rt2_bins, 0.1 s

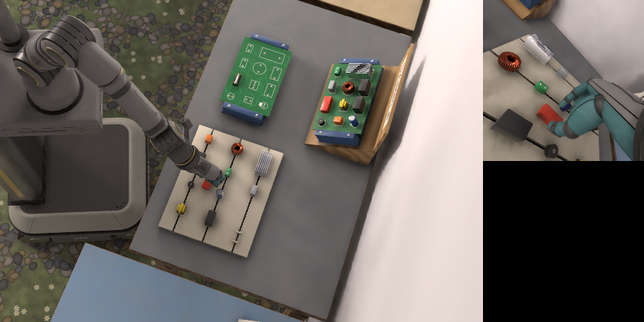R 458 -261 33, 0 0 -100, 86 -51 0, 18, tips 12 18 104, 13 61 105, 5 37 63. Base. Camera 437 -818 1687, 6 34 -94, 100 -6 4

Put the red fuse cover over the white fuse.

0 128 128 124 128 128 128 198 128 128 128 128 128 128 128 128 128 128 128 128
